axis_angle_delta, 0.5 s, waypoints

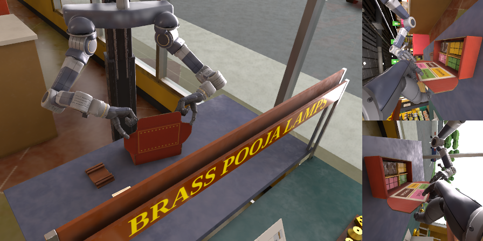R 539 -103 197, 60 40 -69, -49 87 8, 34, tips 15 13 125, 15 81 125, 6 44 74, -10 40 66, -21 39 60. L 538 128 197, 60 -40 -69, 48 87 -9, 35, tips 15 -12 125, 15 -81 126, 6 -44 75, -10 -40 66, -22 -39 60. Base. Camera 1448 -331 963, -72 35 -60, 39 92 7

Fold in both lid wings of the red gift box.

right position: 0.3 0.1 -1.7; rotation: 0.22 -0.19 -0.96 10.9; gripper: 3.4; thumb: 0.0 0.0 0.0; index: 0.0 -0.1 0.0; middle: -0.1 0.0 0.0; ring: 0.0 0.0 0.0; little: 0.1 -0.1 0.0
left position: 0.5 -0.1 -1.7; rotation: -0.22 -0.21 0.95 11.0; gripper: 3.4; thumb: 0.0 -0.1 0.0; index: 0.0 0.0 -0.1; middle: 0.0 0.0 0.0; ring: 0.0 0.0 0.0; little: 0.0 0.0 -0.1
base: 0.0 0.0 0.0
